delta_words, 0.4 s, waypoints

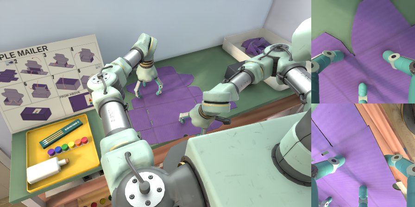R 160 654 506, -10 93 36, -70 19 -69, 75, tips 0 -45 146, 39 23 146, -39 23 146. L -36 645 695, 0 100 0, -28 0 96, 80, tips 0 48 147, 41 -23 147, -42 -25 147. Base. Camera 665, 0 73 69, 100 0 0

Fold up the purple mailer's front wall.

R left 1 up 1 away 1 tipaway 0 open 1t500500500i500500500m500500500 L down 9 near 1 tipaway 0t500500500i500500500m500501500 B500500500
